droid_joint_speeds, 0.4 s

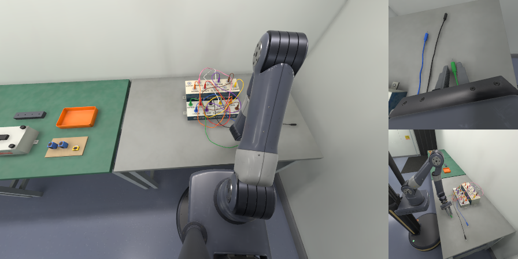R joints 7 55 123 -118 47 -3, 387 -184 37, 30 -69 -66, -92 -40 0, 20. Torso joints 531. Base. Camera 7 155 740, 50 1 -87, 3 -100 0

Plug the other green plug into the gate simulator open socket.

[0.07, 0.19, -0.11, -0.12, 0.04, 0.09, 0.81, 0.000, 0.000, 0.000, 0.000]
